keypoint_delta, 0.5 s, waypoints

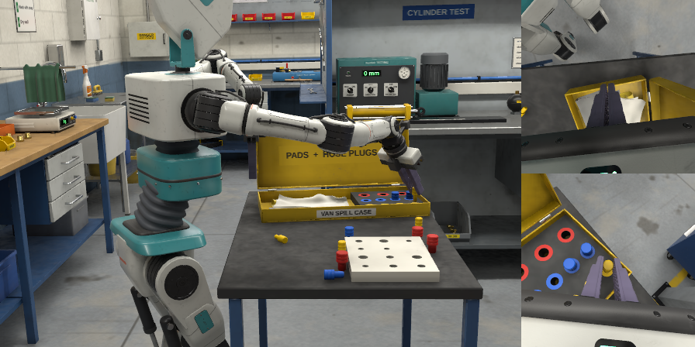R 471 499 1913, 44 82 37, 64 0 -77, 18. L -37 451 1966, 0 100 0, 1 0 100, 3. Base. Camera 576, -1 22 98, 100 3 0

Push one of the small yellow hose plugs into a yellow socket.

R500508499511499486488500513 L500500500500500505500500496 B500500500
